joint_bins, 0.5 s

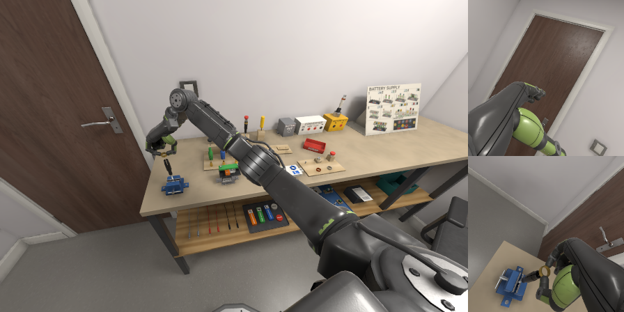R joints 76 3 -40 52 67 -85 -34, 613 12 1026, 1 1 -100, 34 94 1, 8, tips 17 30 106, 18 62 108, 6 44 67, -10 42 60, -21 41 54. L joints 41 72 10 142 48 -69 113, 413 274 1334, 78 -61 -16, -62 -68 -40, 96, tips 15 12 123, 21 -106 124, 4 -106 125, -13 -107 122, -28 -104 102. Torso joints 409. Base. Head -25 39. Camera 101 -33 1389, 70 -32 -63, -42 -91 0

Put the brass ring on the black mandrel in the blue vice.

126 128 128 128 128 129 127 12 128 128 128 128 128 128 128 128 128 128 128 128 128 128 128 128 128 128 128 128 128 128 255 128 128 128 128 128 128 128 128 128 128 128 128 128 128 128 128 128 128 128 128 128
